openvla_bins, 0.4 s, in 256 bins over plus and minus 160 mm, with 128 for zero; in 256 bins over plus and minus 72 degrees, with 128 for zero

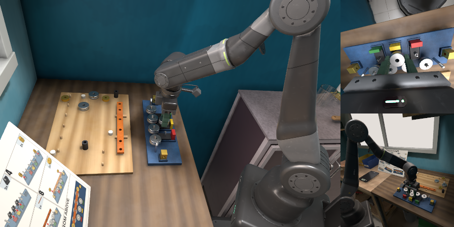R -21 22 899, -17 74 65, 5 66 -75, 38. Base. Camera 1509, 17 -75 -64

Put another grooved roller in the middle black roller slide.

129 127 130 128 128 128 1 128 128 128
